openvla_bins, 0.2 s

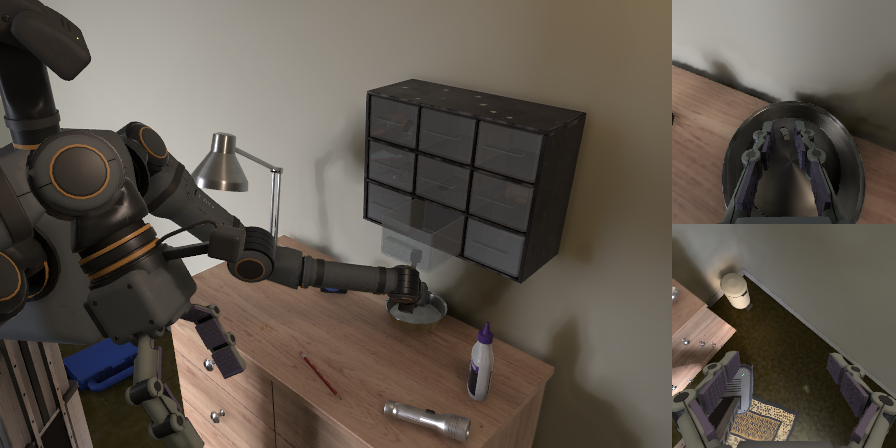R -105 162 498, 45 87 20, -13 28 -95, 106. L 196 190 1421, 24 28 93, 95 15 -28, 26. Camera 850, 0 -89 -45

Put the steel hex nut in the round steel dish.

128 128 128 128 128 128 255 128 128 128 128 126 127 63
